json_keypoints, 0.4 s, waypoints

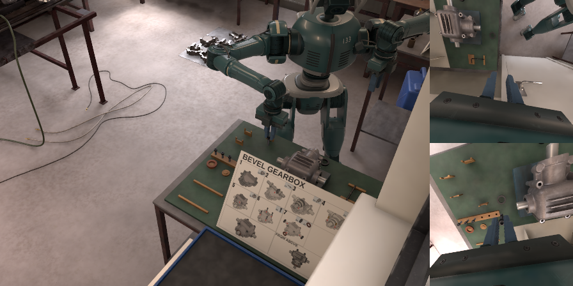R 482 -272 1063, 0 0 -100, 59 81 0, 12. L 448 81 1259, 0 -1 -100, -70 71 -1, 22. Base. Camera 1663 -472 2157, -72 0 -69, 1 100 -1
{"right": {"points": [481.8, -271.3, 1182.9, 472.2, -284.7, 1063.0, 491.2, -258.9, 1062.8]}, "left": {"points": [448.1, 81.9, 1379.4, 433.8, 96.0, 1259.3, 463.1, 66.1, 1259.6]}, "base": [0.0, 0.0, 0.000]}

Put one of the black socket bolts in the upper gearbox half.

{"right": {"points": [500.3, -176.2, 1179.9, 494.7, -184.4, 1059.9, 506.8, -168.0, 1059.9]}, "left": {"points": [448.6, 82.7, 1379.4, 434.3, 96.2, 1259.2, 463.5, 66.1, 1259.7]}, "base": [0.0, -0.1, 0.000]}
